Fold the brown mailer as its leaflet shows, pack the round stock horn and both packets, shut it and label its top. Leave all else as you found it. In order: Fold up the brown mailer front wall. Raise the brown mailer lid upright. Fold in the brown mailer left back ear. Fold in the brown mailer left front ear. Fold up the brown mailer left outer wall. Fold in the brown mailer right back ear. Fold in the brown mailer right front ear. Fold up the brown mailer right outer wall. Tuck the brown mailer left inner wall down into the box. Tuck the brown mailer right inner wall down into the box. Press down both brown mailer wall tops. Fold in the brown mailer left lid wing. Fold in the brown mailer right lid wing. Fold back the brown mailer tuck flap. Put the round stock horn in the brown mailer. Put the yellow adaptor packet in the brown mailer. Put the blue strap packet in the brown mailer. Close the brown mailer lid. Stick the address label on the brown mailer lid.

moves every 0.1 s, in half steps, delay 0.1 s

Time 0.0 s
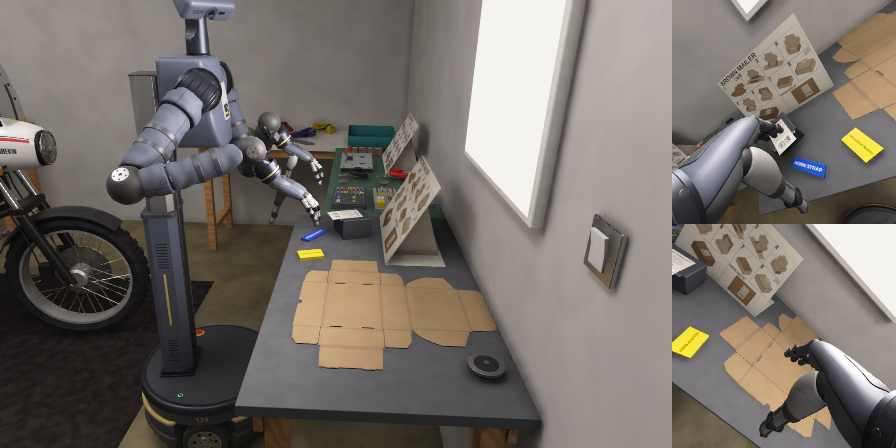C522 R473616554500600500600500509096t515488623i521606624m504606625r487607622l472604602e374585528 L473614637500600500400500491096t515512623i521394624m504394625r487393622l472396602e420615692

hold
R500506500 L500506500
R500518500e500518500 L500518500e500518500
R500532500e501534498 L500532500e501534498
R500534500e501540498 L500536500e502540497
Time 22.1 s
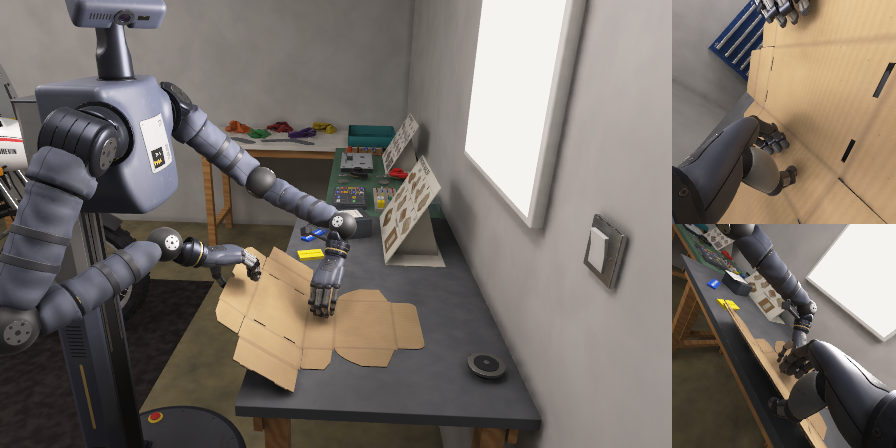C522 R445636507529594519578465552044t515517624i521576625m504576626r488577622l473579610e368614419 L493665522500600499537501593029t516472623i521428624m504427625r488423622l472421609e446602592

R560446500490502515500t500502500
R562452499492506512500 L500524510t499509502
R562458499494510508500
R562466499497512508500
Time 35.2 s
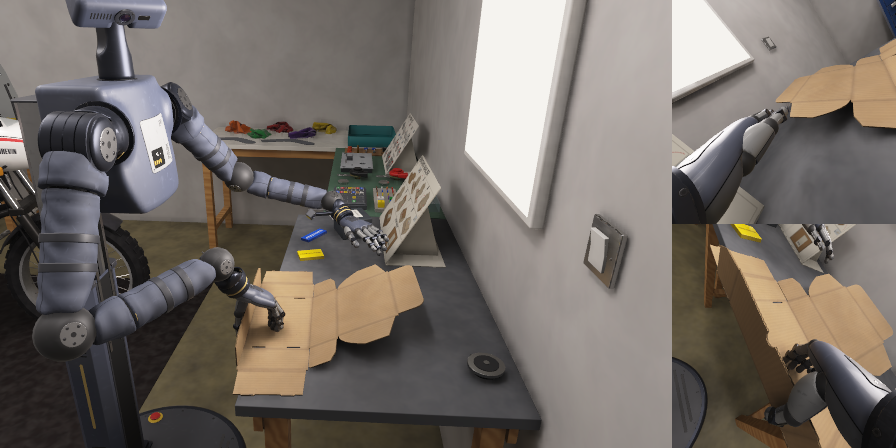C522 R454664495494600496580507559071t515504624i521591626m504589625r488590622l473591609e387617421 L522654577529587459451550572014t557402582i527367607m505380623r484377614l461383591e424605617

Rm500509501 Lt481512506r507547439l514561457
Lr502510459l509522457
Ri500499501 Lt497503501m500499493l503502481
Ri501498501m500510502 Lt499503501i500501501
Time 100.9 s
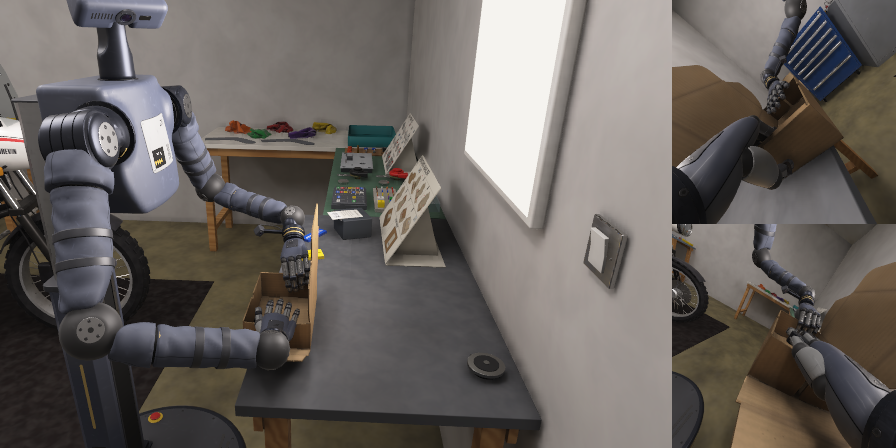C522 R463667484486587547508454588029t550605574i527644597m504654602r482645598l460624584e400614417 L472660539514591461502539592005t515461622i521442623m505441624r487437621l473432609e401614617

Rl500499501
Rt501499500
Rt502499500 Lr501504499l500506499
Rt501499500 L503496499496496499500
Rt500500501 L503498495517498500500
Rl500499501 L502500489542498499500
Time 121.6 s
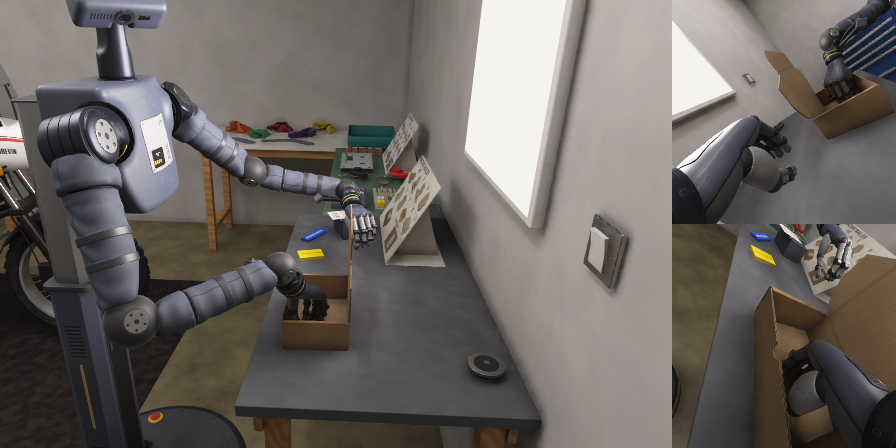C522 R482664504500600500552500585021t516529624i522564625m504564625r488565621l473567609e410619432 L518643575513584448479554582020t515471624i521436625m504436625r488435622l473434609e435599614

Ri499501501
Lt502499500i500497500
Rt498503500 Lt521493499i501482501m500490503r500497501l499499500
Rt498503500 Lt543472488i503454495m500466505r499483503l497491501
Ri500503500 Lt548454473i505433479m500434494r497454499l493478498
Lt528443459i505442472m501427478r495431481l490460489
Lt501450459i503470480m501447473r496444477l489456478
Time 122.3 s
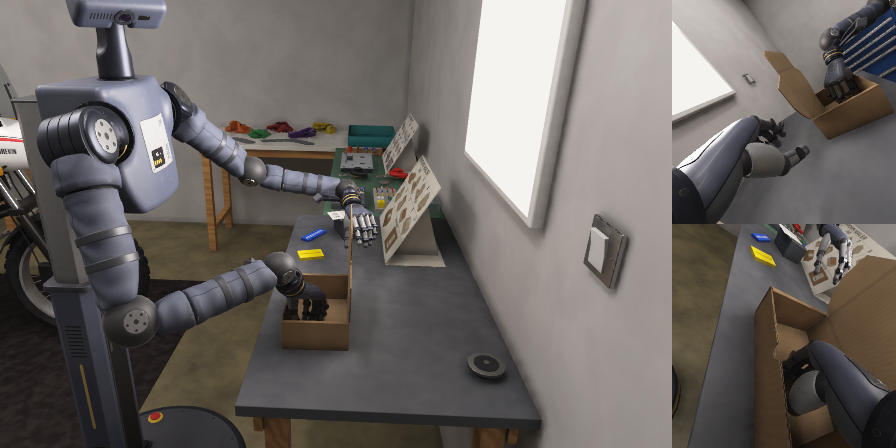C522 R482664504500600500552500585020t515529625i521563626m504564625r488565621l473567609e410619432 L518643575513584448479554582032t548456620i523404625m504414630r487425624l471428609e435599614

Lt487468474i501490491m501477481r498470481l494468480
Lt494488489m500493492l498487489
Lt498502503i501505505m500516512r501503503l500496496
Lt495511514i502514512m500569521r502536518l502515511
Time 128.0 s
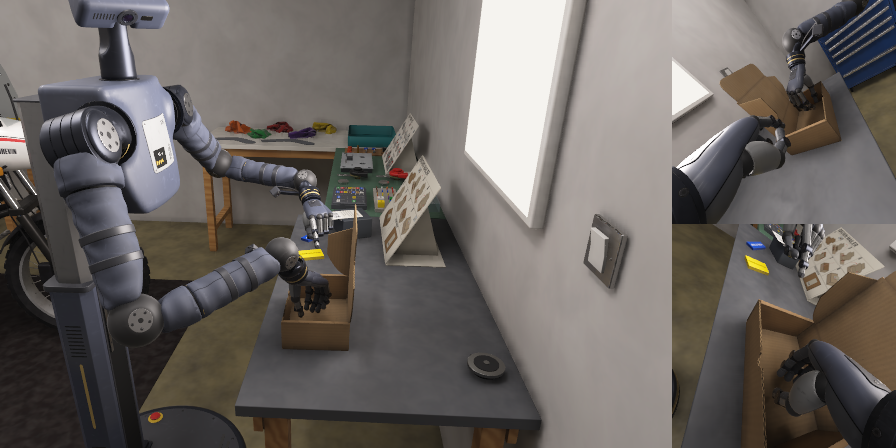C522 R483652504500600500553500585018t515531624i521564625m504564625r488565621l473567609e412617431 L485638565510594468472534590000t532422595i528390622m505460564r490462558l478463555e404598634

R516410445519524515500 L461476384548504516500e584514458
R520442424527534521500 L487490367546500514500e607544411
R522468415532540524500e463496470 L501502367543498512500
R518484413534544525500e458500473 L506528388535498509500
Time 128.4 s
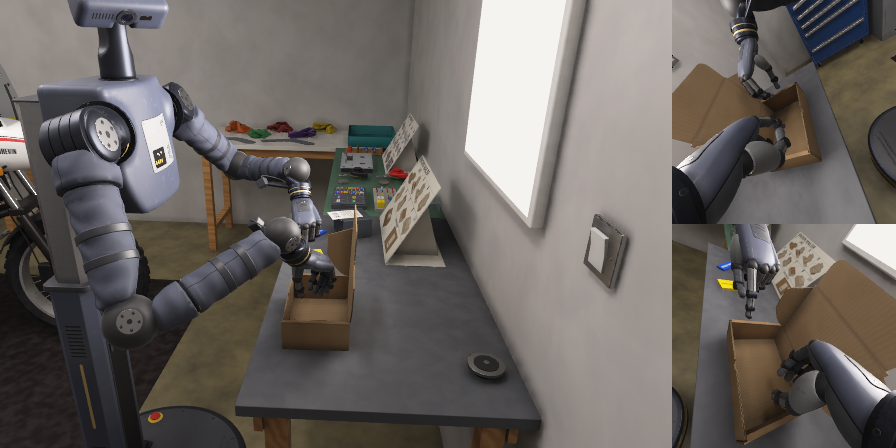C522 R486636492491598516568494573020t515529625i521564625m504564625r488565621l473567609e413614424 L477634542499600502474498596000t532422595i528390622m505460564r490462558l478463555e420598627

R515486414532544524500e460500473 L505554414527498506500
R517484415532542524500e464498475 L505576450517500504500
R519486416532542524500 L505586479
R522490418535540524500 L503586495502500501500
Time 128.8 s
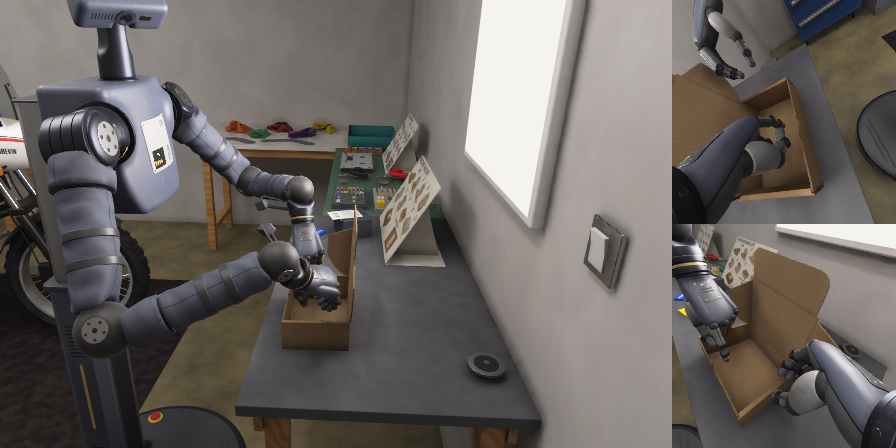C522 R489632477484590541587494549020t515529625i521564625m504564625r488565621l473567609e405614419 L478644527495598519474480594000t532422595i528390622m505460564r490462558l478463555e435605607

R528496420539536522500 L501578496502500501500
R542508424545530519500 L502558497
R555518434549524517500 L501542498
R573526446551520513500 L500534500
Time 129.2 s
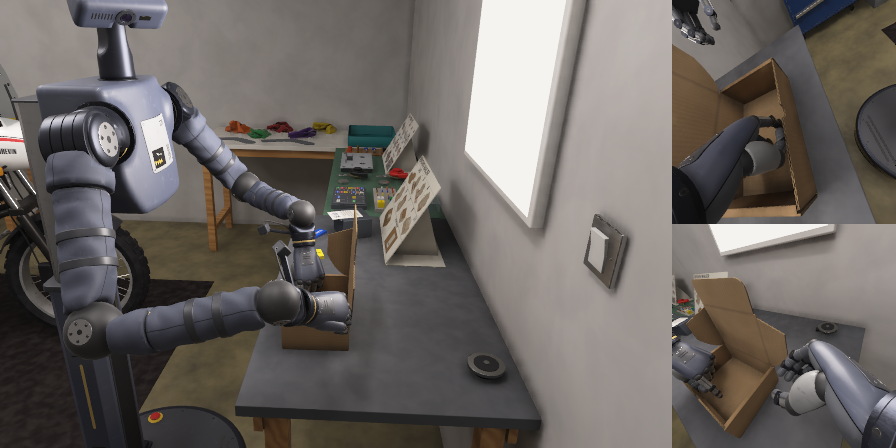C522 R497631459485567573598499521020t515529625i521564625m504564625r488565621l473567609e402614418 L479661526494598521474479594000t532422595i528390622m505460564r490462558l478463555e432609603

R589530459551518511500 L502530501
R603526481542514507500 L499528504
R613522502529510503500 Li500498499
R600518527518508502500 Li500497499
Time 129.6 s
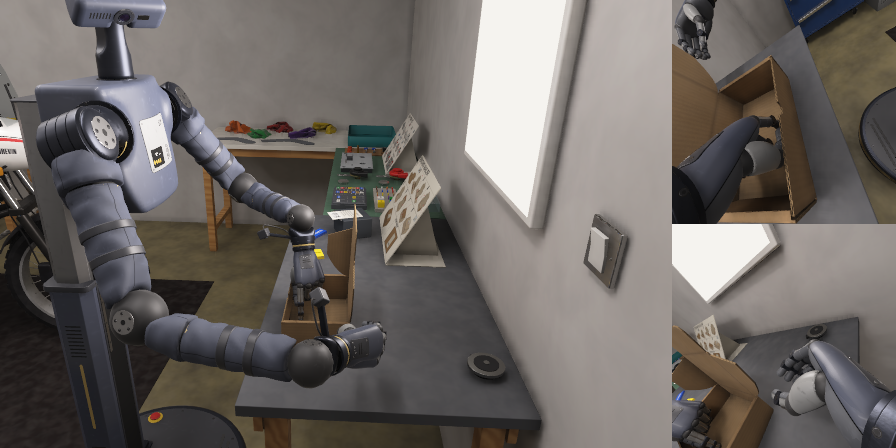C522 R516634453491537592600499510020t515529625i521564625m504564625r488565621l473567609e418613425 L479663525495599516474483595000t532422595i529392622m505460564r490462558l478463555e430610603

R574514548509506501500
R541508540 Li499496498
R518502517
R506504499499500502500 Li498496498
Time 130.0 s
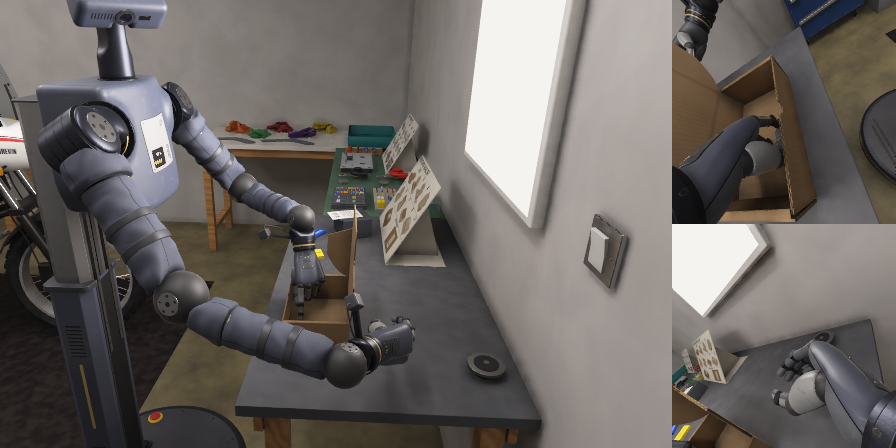C522 R529636460494531595600499506020t515529625i521564625m504564625r488565621l473567609e434607433 L479663526495599515474484595000t532422595i530391621m505460564r490462558l478463555e430610604

Li498498500
Li498498500
R503502499 Li498498500
Li499497499
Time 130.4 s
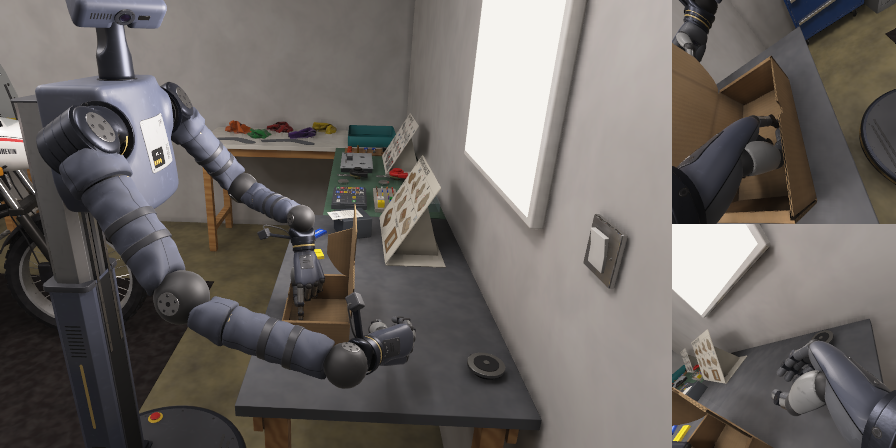C522 R529636460494531595600500507020t515529625i521564625m504564625r488565621l473567609e434607433 L479663525495599515474484595000t532422595i529392622m505460564r490462558l478463555e430610604

R505502503t500493500i500506500m500507500r500507500l499506500 Li499496499
R508504517t500485500i500515500m500514500r500514500l500514500
R509504530t500478500i500522500m500521501r500521500l499522500
R508504537t500474500i500526500m500524501r500525500l500521498
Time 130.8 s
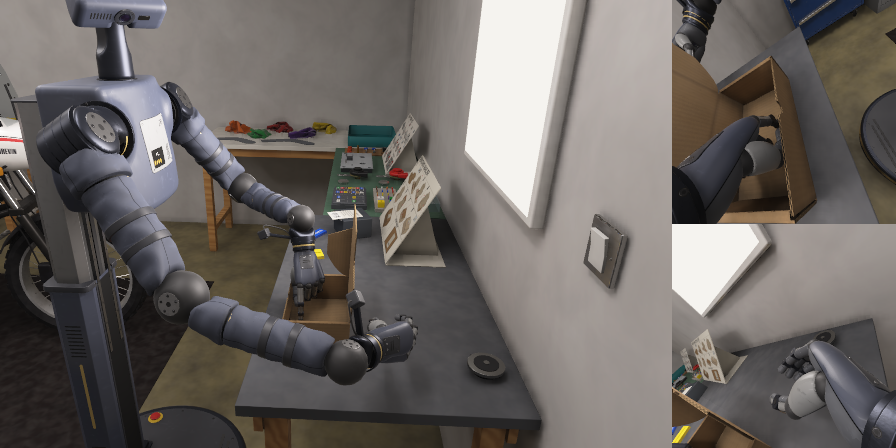C522 R529636463494531595600500507039t515520625i521574625m504574625r488574622l473577609e434607434 L479663525495599515474484595000t532422595i529392622m505460564r490462558l478463555e430610604

R501502534500502500500t500473499i500524500m500523501r500527500l500519495 Li499495499
R482506529502504501500i500515500m500519500l500512495
R462508520502508501500m500511499l500508496 Li498494498
R447504510500516500500i500503499l500505498
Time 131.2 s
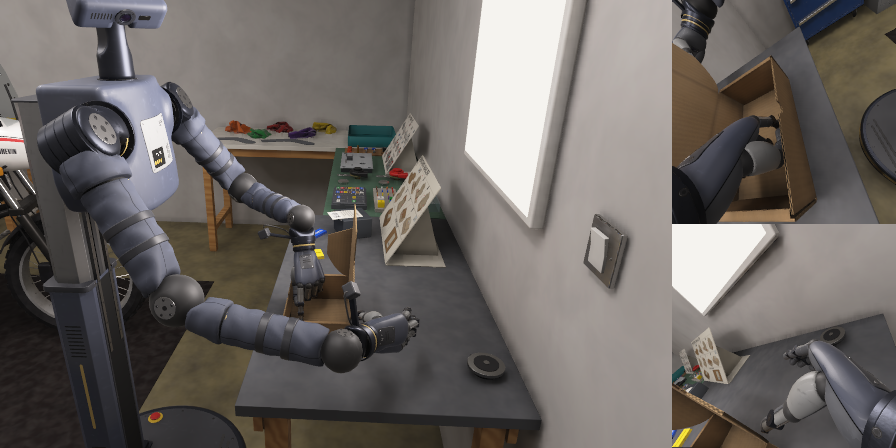C522 R528636470495531595600500505094t515492624i521601626m504599626r488603622l472599605e430611437 L479663526495599515474484595000t532422595i529392622m505460564r490462558l478463555e430610604

R440502510500522500500
R440502520502526501500t501497499 Li498494498
R452504538502530501500 Li498493498
R470502555500536500500t503493498e414524523 Li499494498
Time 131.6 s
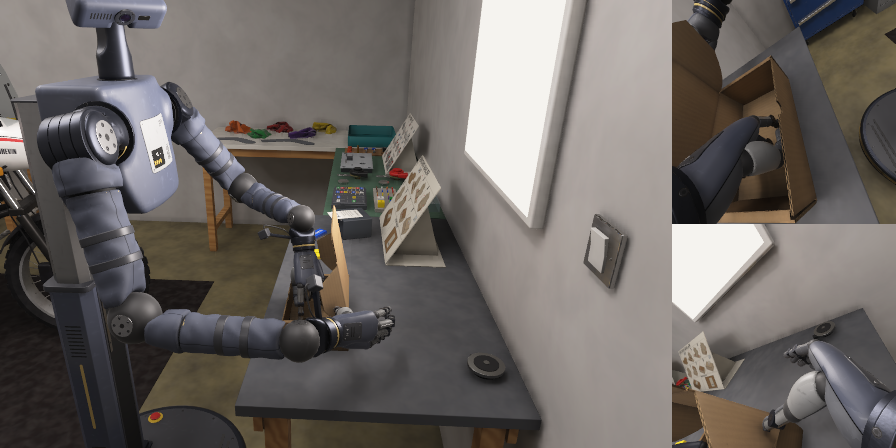C522 R515637473512532594599500487095t513494624i521604625m504604625r488605622l473602604e409621439 L479663525495599515474484595000t532422595i528389621m505460564r490462558l478463555e430610604

R493500563500540500500t504493498e437514518 Li499496498
R519500557502542501500t504494498e470510530 Li500497499
R533500544503536499500e493510546 Li500499500
R529500525501522498500e503506534 Li501500500
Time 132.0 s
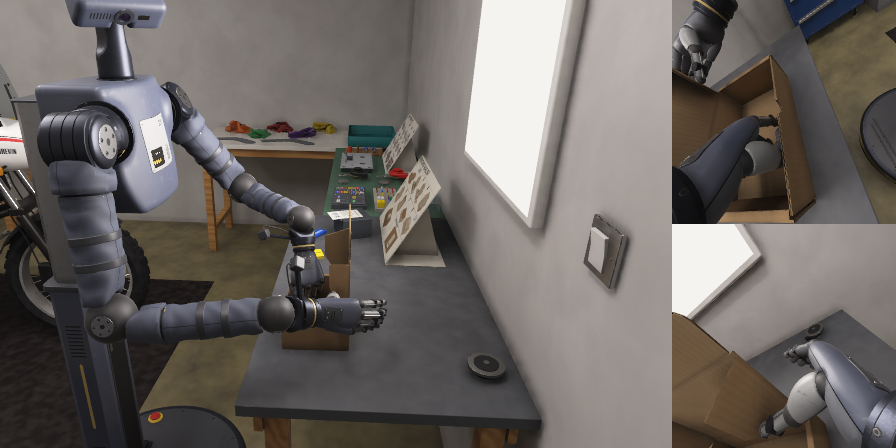C522 R515636484538531587592500460096t515487622i521604625m504604625r488605622l473602604e396625444 L479664526495599516474483595000t532422595i528384620m505460564r490462558l478463555e430610604

R519502511500510500500t502501500e506502516 Li500501500
R513504502500506500500t502502501e507500505 Li500502500
R512504501t502503501e506500502
R512504501500504500500t501505501e506500502 L496518502511500502500i500503501
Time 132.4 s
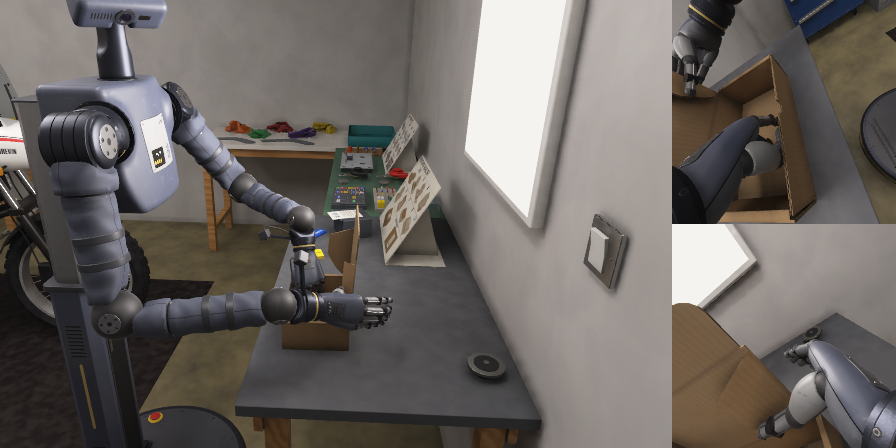C522 R518636486544531584588500453096t516486622i521604625m504604625r488605622l473602604e396626448 L479664525495599516474483595000t532422595i529384619m505460564r490462558l478463555e430610604

R512504501t501506501e504500501 Li500505502
R509504501502504501500t501506501e504498498
R510502500t500506501e506498495 Li500506502
R508502498t499504501e506498492 Li500507502
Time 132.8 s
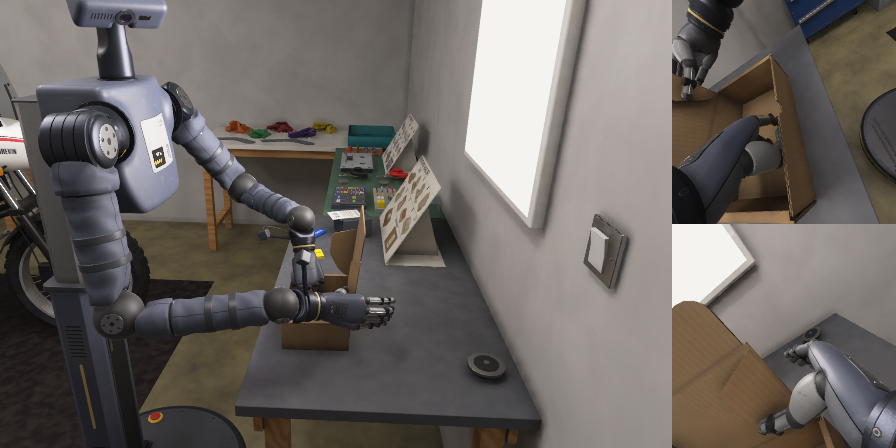C522 R520636487546530583587500451096t517490623i521604625m504604625r488605622l473602604e397626447 L480664525496599516474484595000t532422595i529384619m505460564r490462558l478463555e430610604

R508502498e507498490 Li500509504
R508502498t501502500e506496487 Li500510504
Rt502502500e505496489 L497518505i500511504
Rt502503501 Li500509503
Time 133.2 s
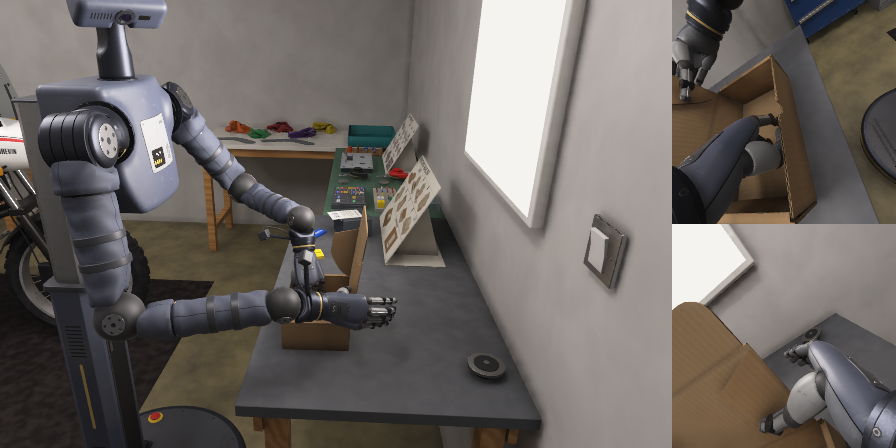C522 R521636487546530583587500451096t517492623i521604625m504604625r488605622l473602604e399625445 L480664525496599516473484595000t532422595i529386619m505460564r490462558l478463555e430610603

hold
R504502501 Li500508503
Li500509504
hold
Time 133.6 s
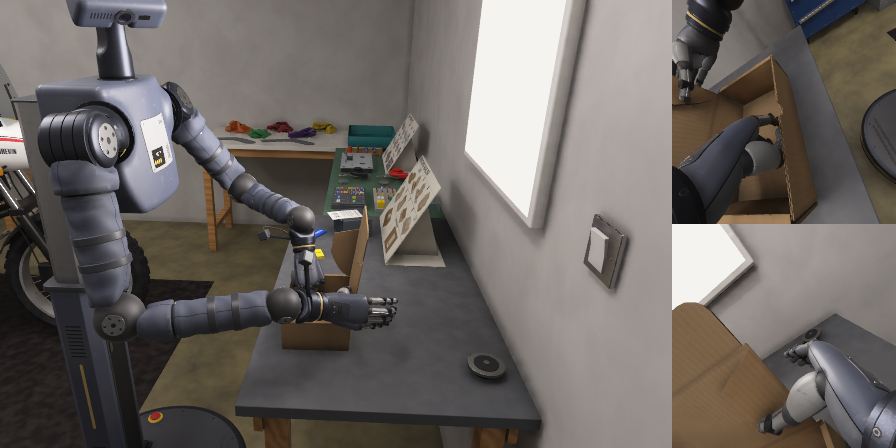C522 R521636487546530583587500451096t518491623i521604625m504604625r488605622l473602604e399625444 L480664525496599516473484595000t532422595i529386619m505460564r490462558l478463555e430610603

Rt500503500 Li500510504
Li500512505
Li500513505
Li500514505
Li500512504
Rt500503501 Li500512504
Li500513504
R492502494500494500500t499503501
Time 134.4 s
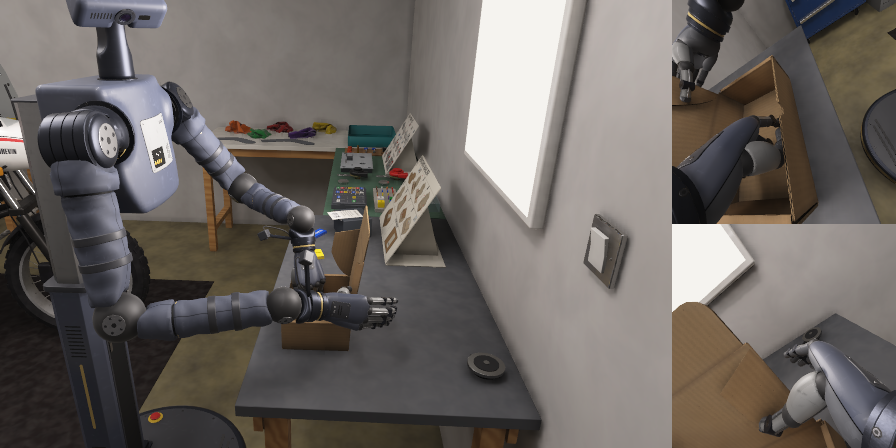C522 R521636487546530583587500451096t517491623i521604625m504604625r488605622l473602604e399625444 L480664525496599515473484595000t532422595i529388621m505460564r490462558l478463555e430610603

R468500483498478499500 Li499513504
R454500471500468500500 Li499514504
R466498457501470503500e518436367 Li499515504
R482494456499474502500e515456425 Li499515504
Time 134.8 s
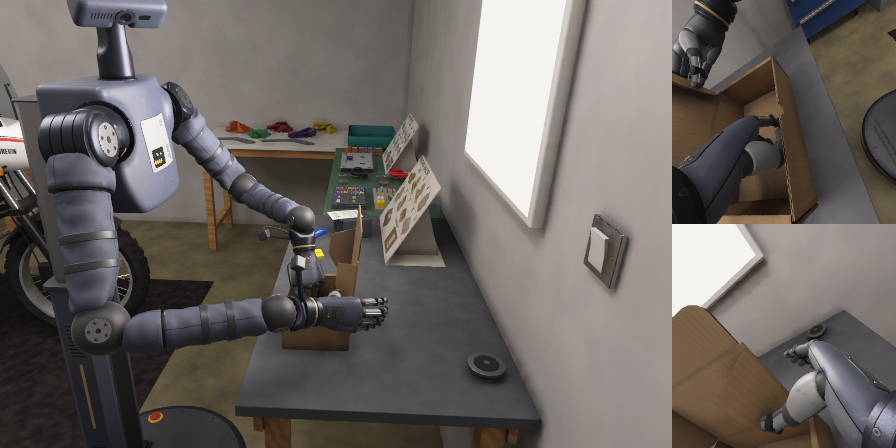C522 R514636483533531589594500466096t517493623i521604625m504604625r488605622l473602604e400619426 L480664524496599515473484595000t532422595i529388621m505460564r490462558l478463555e430610603

R490488464499472502500t499498500 Li499515504
R490474469497474501500t499496500
R488434472492478502500t499496500 Li499515504
R486398481483484503500t499498500 Li499516505
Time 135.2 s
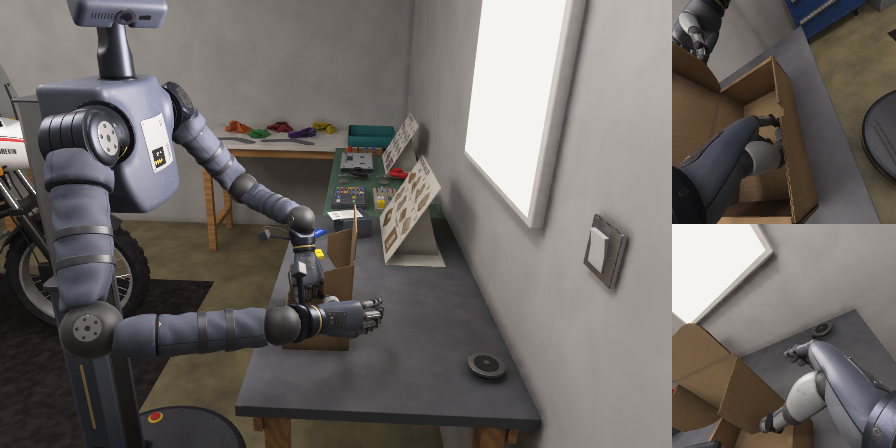C522 R510631475516533593599500484096t516491624i521604625m504604625r488605622l473602603e402612415 L480664524496599515473484595000t532422595i529389621m505460564r490462558l478463555e430610603

R486382500472490502500
R486390524464492502500 Li499516505
R492416543456490501500
R499446555450488502500 Li499516504
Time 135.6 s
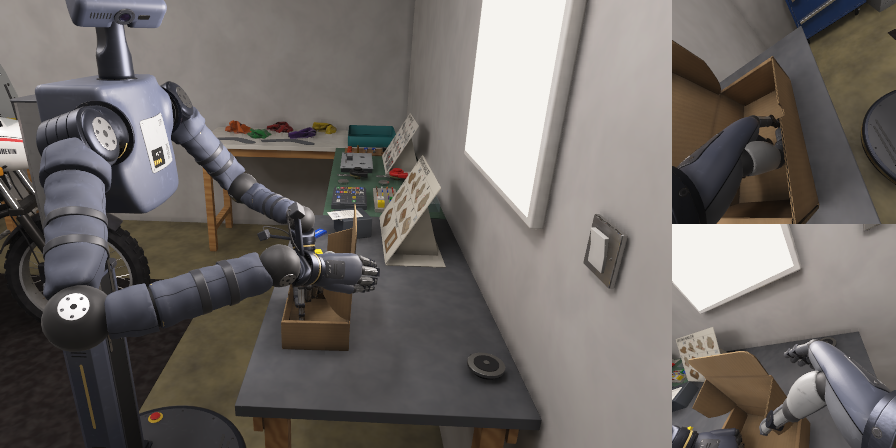C522 R507611475508549587600499491096t515490624i521604625m504604625r488605622l473602603e408595399 L480663524496599515473484595000t532422595i529390621m505460564r490462558l478463555e430610603

R504466558447488503500
R505476559447488500500 Li499517504
R506484562446490494500
R509492564447494488500
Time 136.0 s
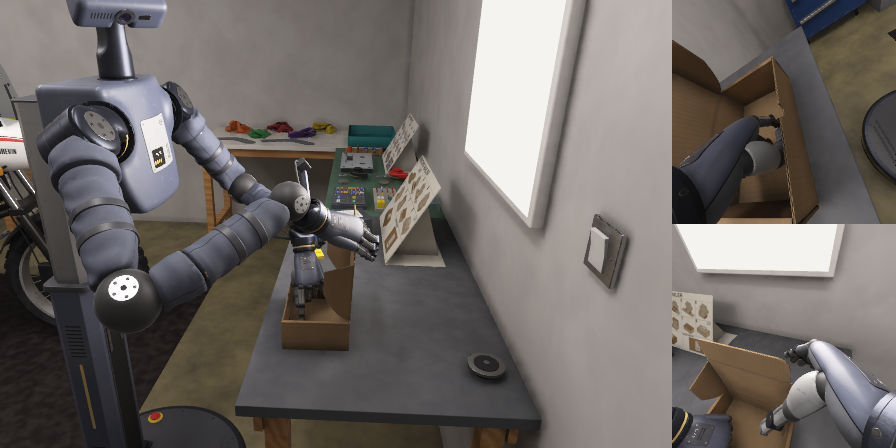C522 R506603486501578563600498500096t515490624i521604625m504604625r488605622l473602603e425591403 L480663524496599515473484595000t532422595i529390621m505460564r490462558l478463555e430610603

R514502561451498479500
R518512556454504471500
R519520550459508465500 Li499517505
R521522548463508458500
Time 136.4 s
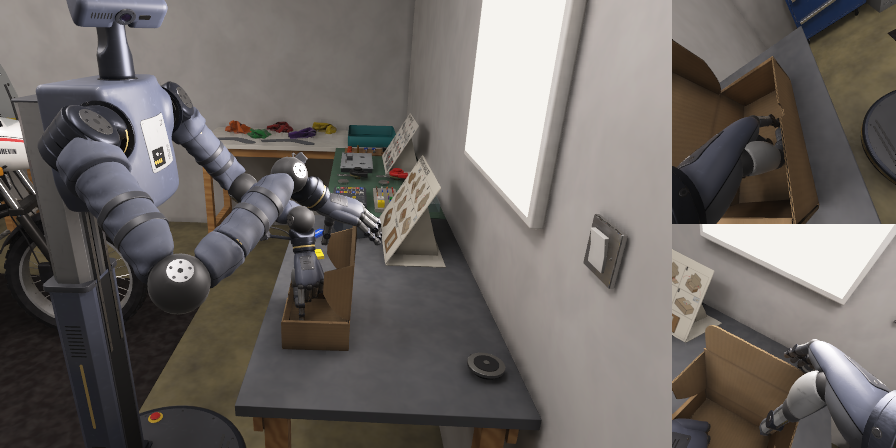C522 R509604497513594530599485504096t515490624i521604625m504604625r488605622l473602603e439590416 L480663524496599515473484595000t532422595i529389621m505460564r490462558l478463555e430610603

R523528545466508457500
R520532538472506464500
R509532523484504474500 Li499518505
R497530508494502484500
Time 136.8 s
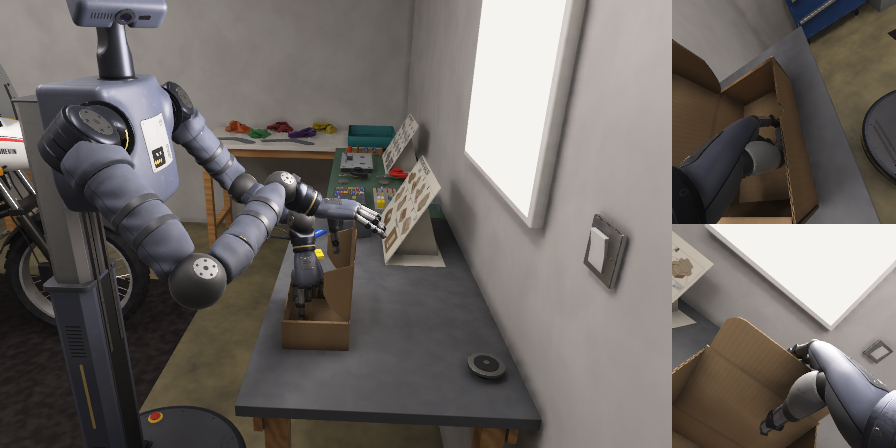C522 R515610506543590504590457506096t515490624i521604625m504604625r488605622l473602603e443596428 L480663524496599515473484595000t532422595i529389621m505460564r490462558l478463555e430610603

R483522500500500490500e484512491
R471518500500500493500
R467518502501500488500 Li499518504
R467522502504500481500l499501499
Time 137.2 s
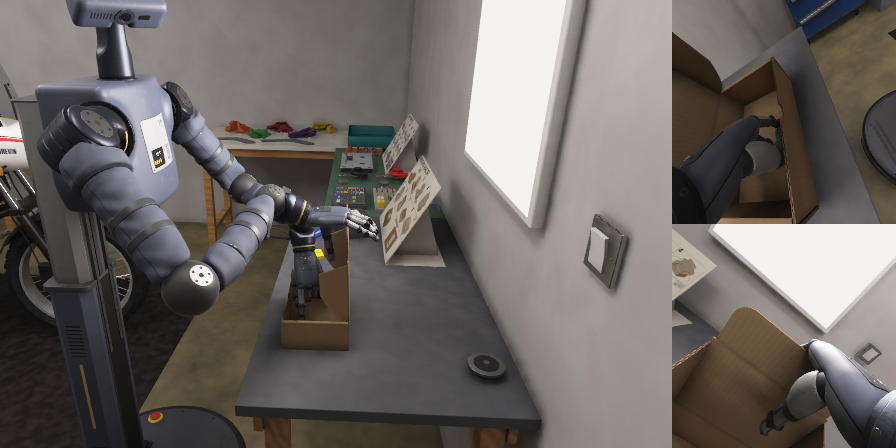C522 R511613506550587503586450506096t515490624i521604625m504604625r488605622l473602603e440599428 L480663524496599515473484595000t532422595i529390622m505460564r490462558l478463555e430610603

R470526501504500469500
R474536502504500459500l499502499e451534491
R484550501505500450500e452534496
R499562502506500448500e456534504
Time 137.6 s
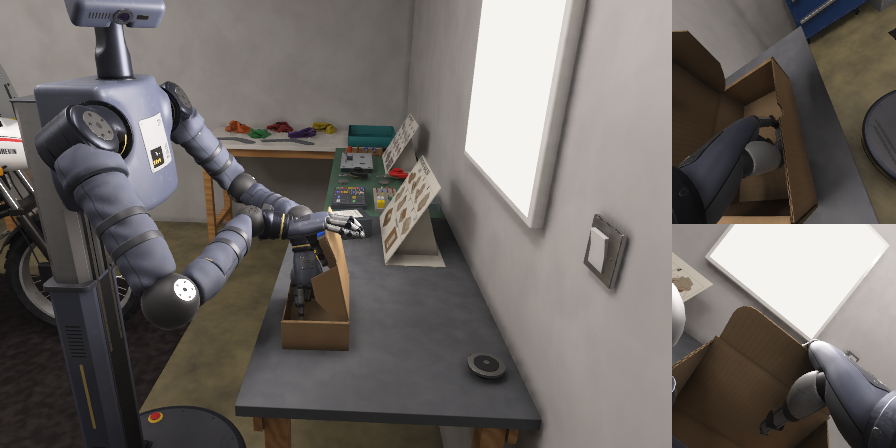C522 R504615507572569503569428505096t515490624i521604625m504604625r488605622l472602603e432605426 L479663524496599515473484595000t532422595i528394622m505460564r490462558l478463555e430610603

R511564502507500451500l500502499e468530515
R515548503508498457500
R511530502505498472500l501500500
R506516502503498488500 Li499508502
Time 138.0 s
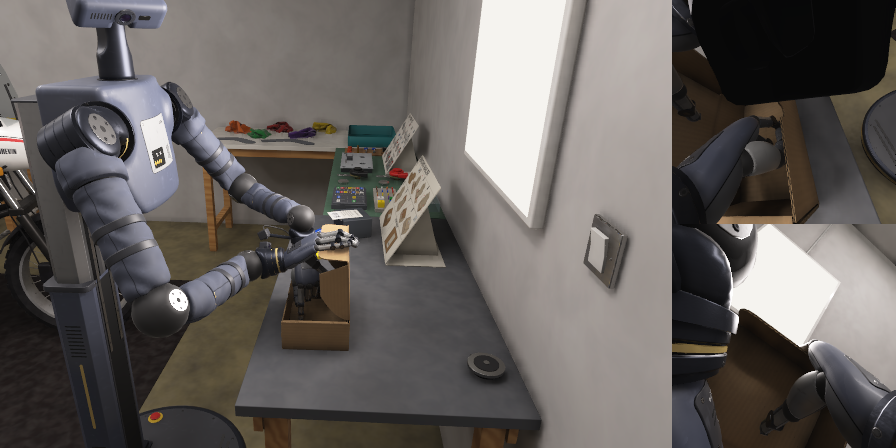C522 R505624508590542505542409503096t515490624i521605624m504604625r488605622l471605602e426610428 L480663524496599515473484595000t532422595i529399624m505460564r490462558l478463555e430610603

R506510499 Li499507502
R507510500501500498500i500498501 Li499506501
R508510498l501499501 Li499505501
R508510498 Li499504501
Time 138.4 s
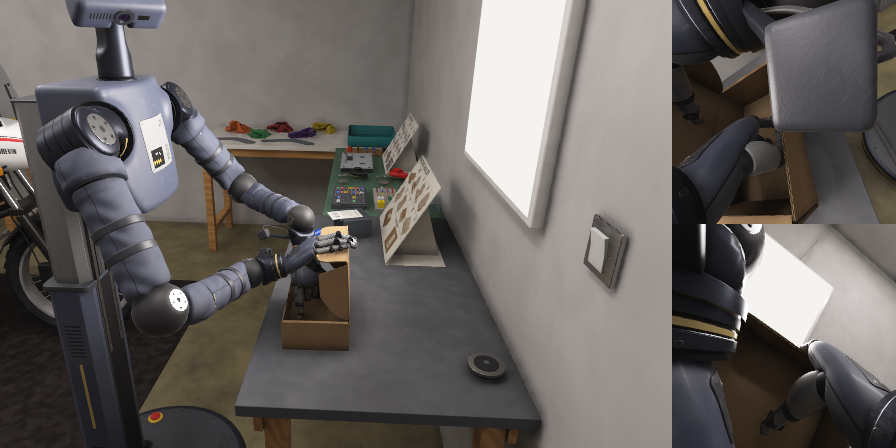C522 R505624508592539506538408503096t515490624i521607624m504604625r488605622l472604602e425611430 L480663524496599515473484595000t532422595i528400624m505460564r490462558l478463555e430610603

R508512498500500500500 Li499501501
Ri501495502 Li499500501
Rl500499501 Li499499501
R508512498502500501500i501494502
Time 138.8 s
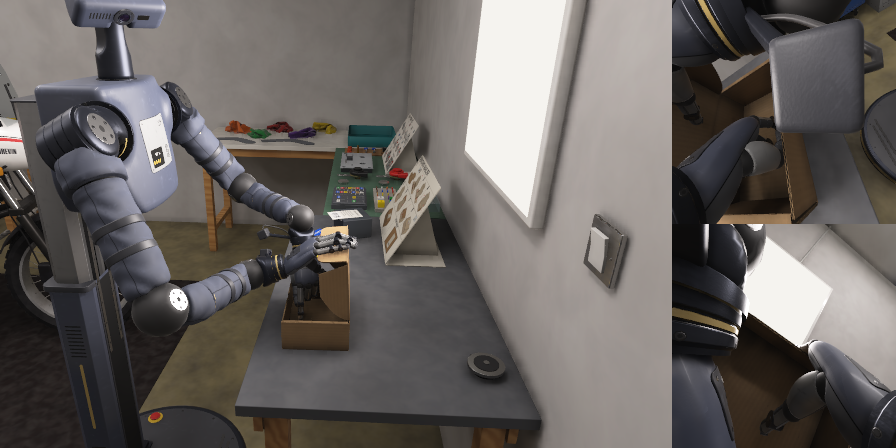C522 R506624508592538506537407503096t515490624i521607624m504604625r488605622l472603603e425611430 L479663525496599515474484595000t532422595i528398624m505460564r490462558l478463555e430610603

Ri500493502 Li500495499
Li500493498
R508512498i500493502l499501500 Li500492498
Li500492497
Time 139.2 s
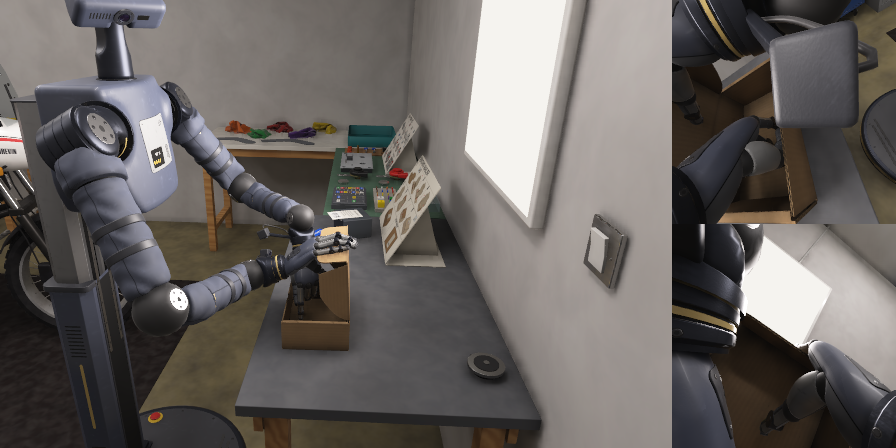C522 R506625508593537506537407502096t515490624i521605624m504604625r488605622l472602604e425611430 L479663525496599515474484595000t532422595i528397624m505460564r490462558l478463555e430610604

Rl500501499 Li500492497
R508512498499500502500i501493502l500501499 Li500492497
Rl501500500
Rl500501500 Li500492497
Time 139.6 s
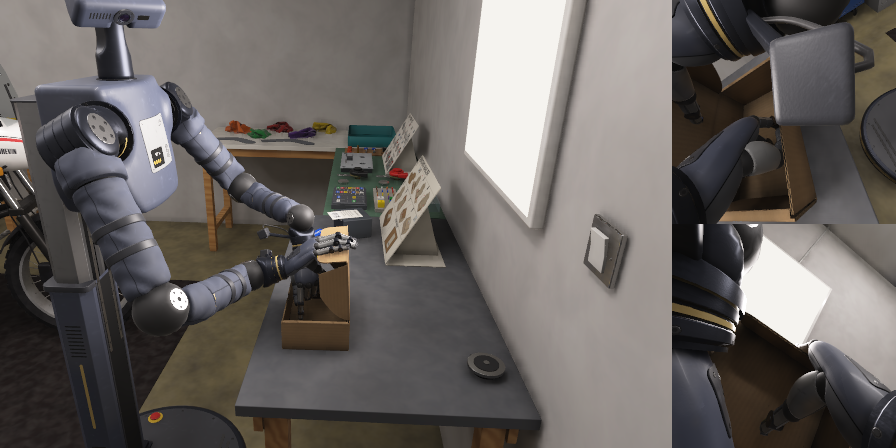C522 R506625508593537506537407502096t515490624i521605624m504604625r488605622l472603603e425611430 L479663526496599516474484595000t532422595i528395623m505460564r490462558l478463555e430610604

R508506498498502506500 Li500491497
R508482496497502525500i501492502 Li500490497
R509456494497500544500i501491502e510482475 Li500489496
R516436494498500552500i500494502e529472479
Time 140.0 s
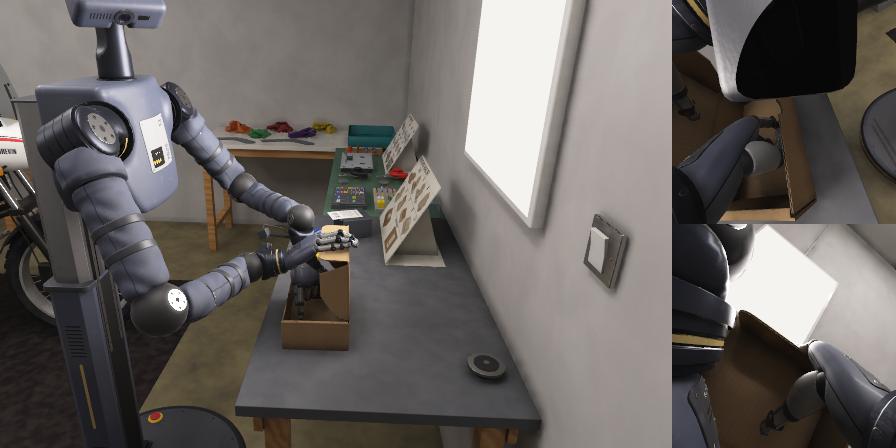C522 R506623508590543505543410503096t515490624i521601625m504604625r488605622l472604603e425611429 L479663526496599516474484595000t532422595i528395623m505460564r490462558l478463555e430610604

R519430494497500554500i500504500e544464492 Li500488495
R506422492497498554500i499507499e550460498
R486418485497496551500i500507498e549456495 Li500492497
R455418470496492538500e531456475 Li500498499
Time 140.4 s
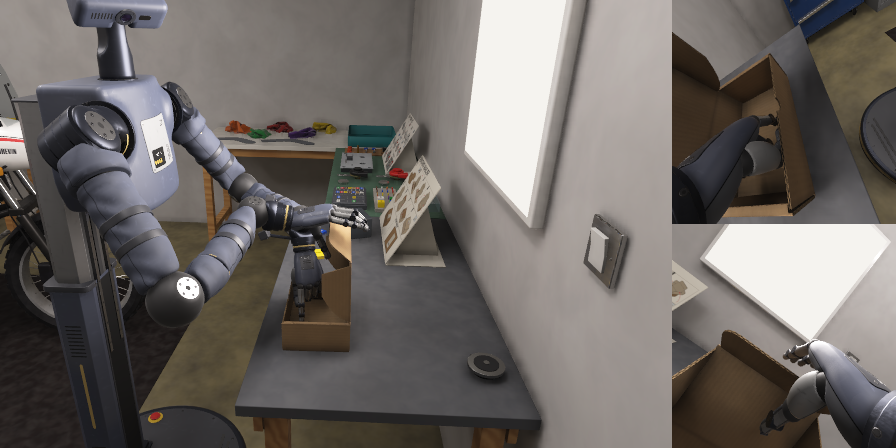C522 R506607506564577505577436505096t515490624i521602626m504604625r488605622l472603603e433604426 L480664526495599516474483595000t532422595i529382618m505460564r490462558l478463555e430610604

R440428447495488528500e509456448
R445460414496486527500e476452411 Li500504501
R459492390495486525500e443440381 L496510499i500503501
R470514378496486524500e415426369 L497490501t501499500i500504502
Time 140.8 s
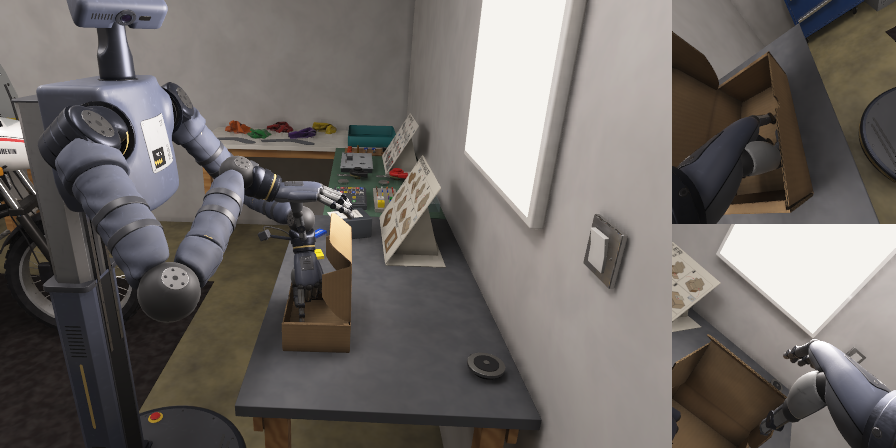C522 R495595496547588506587453513096t515490624i521602625m504604625r488605622l472603603e435594415 L479664526495599516474483595000t532422595i529379616m505460564r490462558l478463555e430610603

R475524377496486524500 L497466501i500505503
R479526379497490522500 L500442500i500506503
R484530382498496521500 L500426500i500507503
R499540385500512514500 L499416502
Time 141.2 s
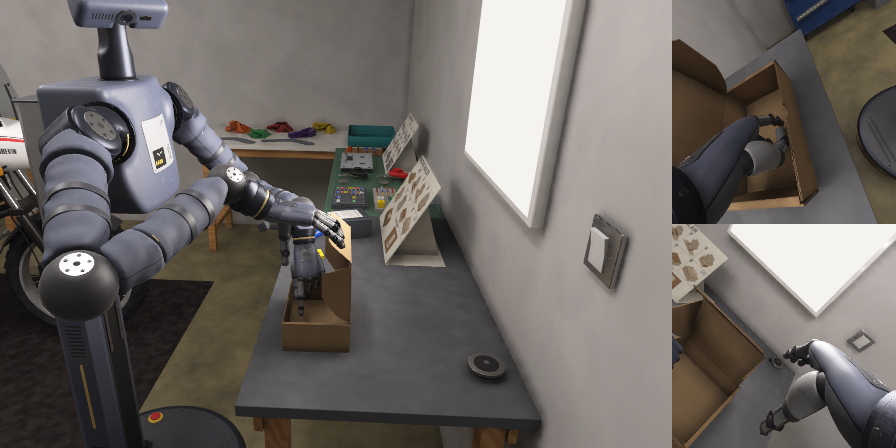C522 R488600467529595507592470523096t515490624i521602625m504604625r488605622l472603603e415577390 L479656526495598520474479594000t533422595i529385619m505460564r490462558l478463555e432608604

R515550386500526510500 L496412509498500499500
R525556389500534507500 L483422539486498495500
R528556391499538504500 L472440573473498494500
R526554394499540502500 L476468602466500493500
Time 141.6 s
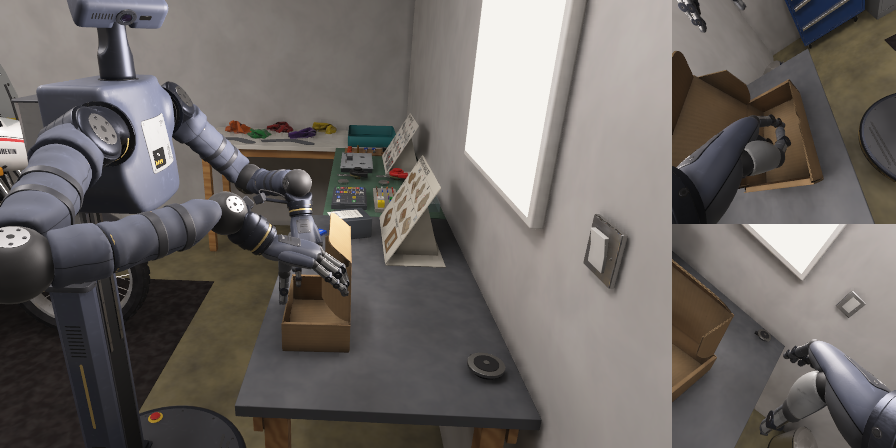C522 R491611442523597503597477505096t515490624i521602625m504604625r488605622l472603603e401565381 L477638530497599513473486595000t533421595i529390621m505460564r490462558l478463555e433604610

R523554395498540503500 L486490619462500491500
R526556392499538504500e497500501 L495504625464500490500
R528558388499538504500e503506502 L502510620464498490500
R528556388501540503500 L517516616462496488500
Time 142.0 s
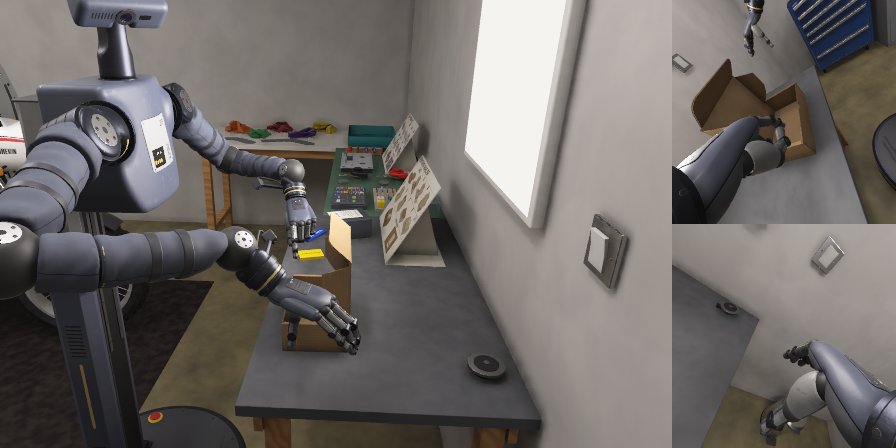C522 R496621422521598497596479481096t515490624i521602625m504604625r488605622l472603603e398564381 L474636551503599490473510596000t533421595i529390621m505460564r490462558l478463555e413595634

R527558393501540503500 L536522610460496487500
R527556393499538504500 L564532590459494486500
R526550402499534504500 L578538563460492487500
R516532441499522502500 L552528531476496493500
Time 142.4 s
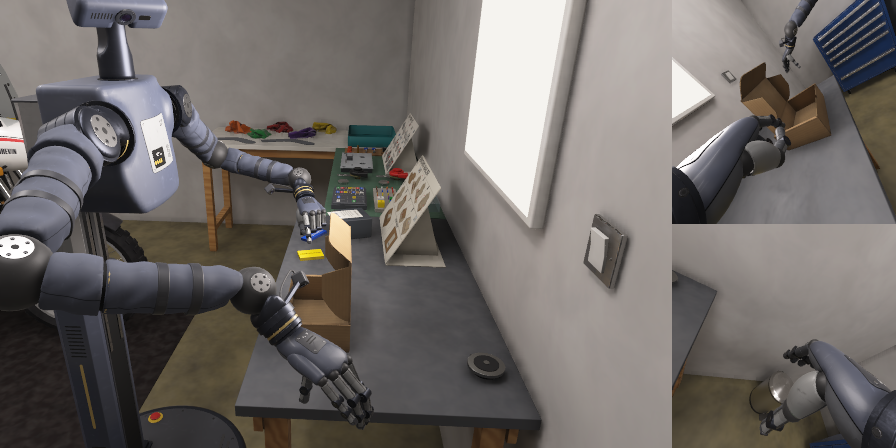C522 R501633398516598492587482454096t515490624i521602625m504604625r488605622l472603603e400569382 L482639572512592462473540588000t533421595i529390621m505460564r490462558l478463555e401592639

R506512480 L519510508
hold
hold
hold
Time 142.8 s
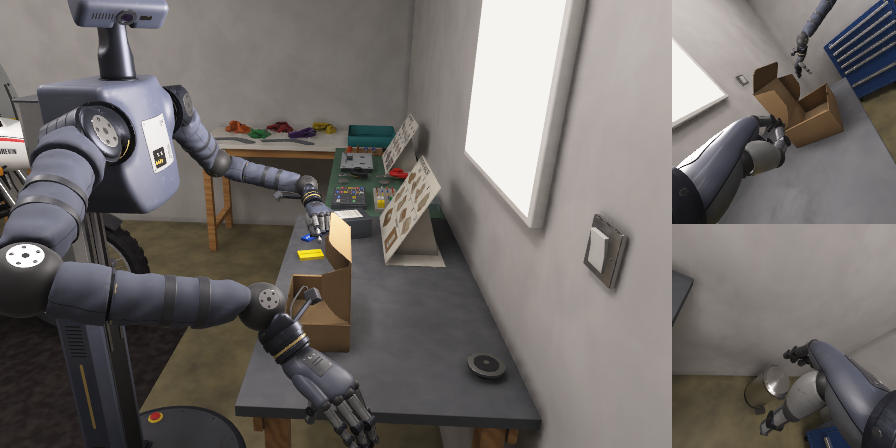C522 R503637390515598491582483446096t515490624i521602625m504604625r488605622l472603603e402571384 L489642575516587453473550582000t533421595i529390621m505460564r490462558l478463555e403598634

hold
L500504500
R501500503
hold
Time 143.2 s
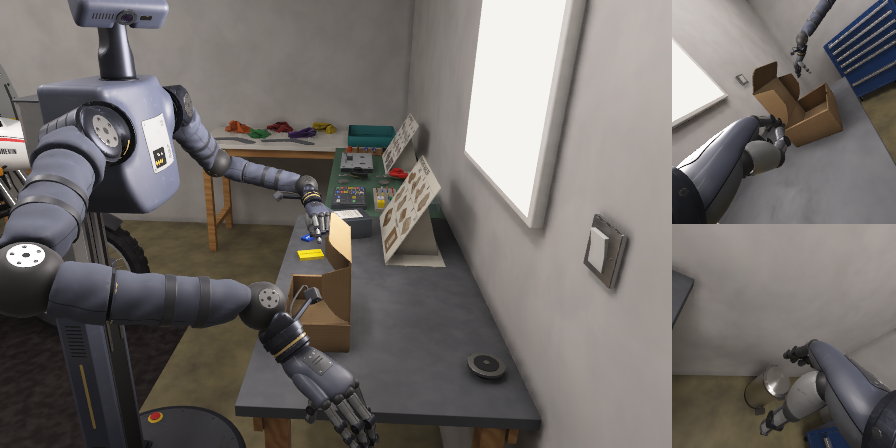C522 R504637391515598490582483446096t515490624i521602625m504604625r488605622l472603603e402572384 L489643576516587453472550582000t533421595i529390621m505460564r490462558l478463555e403598634

hold
hold
hold
B502500505
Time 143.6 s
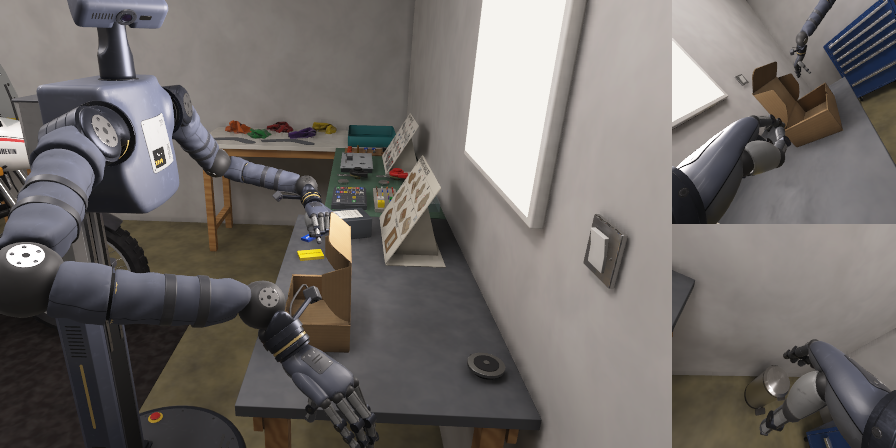C522 R504637391515598490582482446096t515490624i521602625m504604625r488605622l472603603e402572384 L489643576516587453472550582000t533421595i529390621m505460564r490462558l478463555e403598634

B505500517
B510500533
R505500503 L502502504500498500500 B516501548
B520501560
